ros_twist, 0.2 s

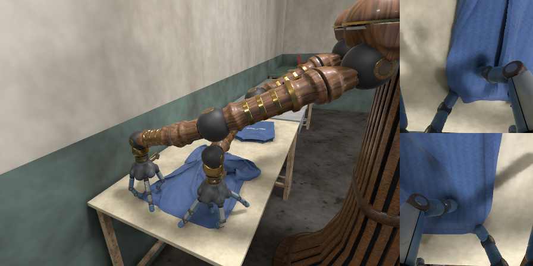R 503 360 819, 0 0 -100, -70 71 0, 53, tips 0 -37 178, 145 0 158, 0 36 177, -144 0 160. L 863 333 819, 0 0 -100, -71 -71 0, 54, tips 0 37 178, 145 0 158, 0 -37 178, -144 0 159. Base. Camera 219 1002 1492, 42 -82 -39, -90 -43 -6

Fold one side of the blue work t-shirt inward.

right_twist: {linear: {x: 0.000, y: 0.000, z: 0.000}, angular: {x: 0.00, y: 0.00, z: 0.00}}
right_gripper: {position: 0.024}
right_thumb: {thumb_x: 0.000, thumb_y: 0.044, thumb_z: -0.018}
right_index: {index_x: -0.025, index_y: 0.000, index_z: 0.019}
right_middle: {middle_x: 0.000, middle_y: -0.054, middle_z: -0.025}
right_ring: {ring_x: 0.039, ring_y: 0.000, ring_z: 0.033}
left_twist: {linear: {x: 0.002, y: 0.001, z: -0.004}, angular: {x: 0.00, y: 0.00, z: 0.00}}
left_gripper: {position: 0.031}
left_thumb: {thumb_x: 0.000, thumb_y: -0.026, thumb_z: -0.010}
left_index: {index_x: -0.023, index_y: 0.000, index_z: 0.013}
left_middle: {middle_x: 0.000, middle_y: 0.043, middle_z: -0.019}
left_ring: {ring_x: 0.037, ring_y: 0.000, ring_z: 0.031}
cmd_vel: {linear: {x: 0.000, y: 0.000}, angular: {z: 0.00}}
